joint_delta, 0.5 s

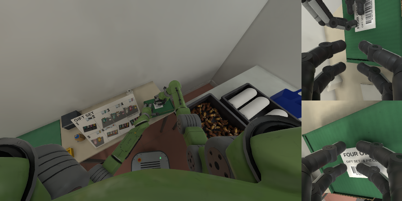R joints 3 4 50 29 57 -98 121, 562 -107 876, 6 45 -89, -11 -88 -45, 13, tips 18 -15 146, 18 14 146, -18 14 146, -18 -15 146. L joints -38 -40 54 75 -12 -47 57, 485 -33 931, 75 -25 -61, -64 -4 -77, 16, tips 19 16 147, 18 -16 146, -18 -16 147, -18 16 147. Torso joints 825. Base. Head -5 58. Camera 102 -7 1657, 53 -5 -85, -9 -100 0

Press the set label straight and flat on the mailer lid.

R499468504513495518486501t500500500i500501500m500501501r500500500 L502502500498503501497499t500500500i500500500m500500500r500500500 B500500500
